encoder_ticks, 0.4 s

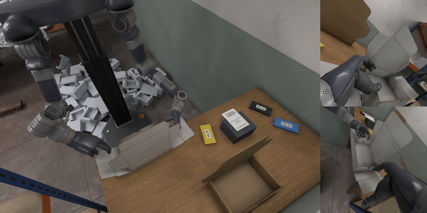R joints 20 32 -21 93 39 -99 -38, 496 -145 975, -5 -3 -100, 59 80 -5, 96, tips 16 -12 123, 24 101 126, 6 106 125, -10 40 66, -21 39 60. L joints 46 14 -32 61 104 -63 -28, 534 155 913, 15 -98 -14, -98 -13 -12, 46, tips 16 -16 125, 24 -77 125, 6 -77 126, -10 -40 66, -21 -39 60. Torso joints 651. Base. Camera 913 18 1643, -57 22 -79, 45 89 -8
2273,2413,1813,3110,2490,922,1612,96,16,-12,123,24,101,126,6,106,125,-10,40,66,-21,39,60,2574,2213,1687,2746,3230,1332,1735,46,16,-16,125,24,-77,125,6,-77,126,-10,-40,66,-21,-39,60,651,0,0,2048

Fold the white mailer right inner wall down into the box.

2420,2411,1914,3036,2673,888,1332,96,16,-12,123,24,106,124,6,106,125,-10,40,65,-21,39,60,2566,2216,1687,2726,3240,1335,1716,45,0,-16,122,24,-77,125,5,-76,125,-10,-40,65,-21,-39,60,651,0,0,2048
